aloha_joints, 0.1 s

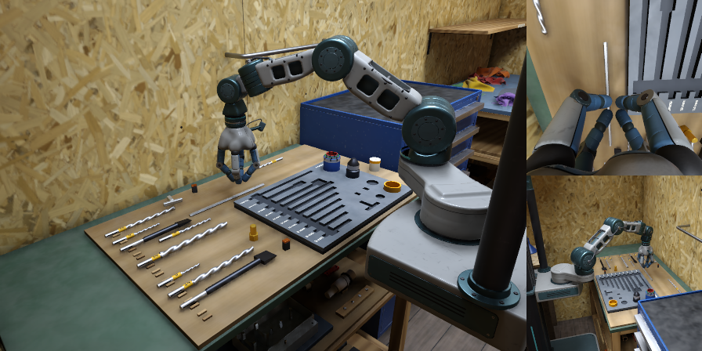R joints 39 -63 50 65 -1 66 -108, 643 99 84, -1 0 -100, -68 74 1, 16, tips 0 -18 157, 16 0 156, 0 16 156, -17 0 156. Torso joints 580. Base. Camera -178 757 567, 67 -62 -42, -69 -73 -3
[0.678, -1.095, 0.868, 1.137, -0.014, 1.144, -1.885, 0.10, 0.000, -0.018, 0.157, 0.016, 0.000, 0.156, 0.000, 0.016, 0.156, -0.017, 0.000, 0.156, 0.580, 0.000, 0.000, 0.000]

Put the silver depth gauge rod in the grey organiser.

[0.630, -1.056, 0.900, 1.089, 0.004, 1.150, -1.918, 0.13, 0.000, -0.020, 0.158, 0.020, 0.000, 0.157, 0.000, 0.020, 0.157, -0.021, 0.000, 0.157, 0.580, 0.000, 0.000, 0.000]
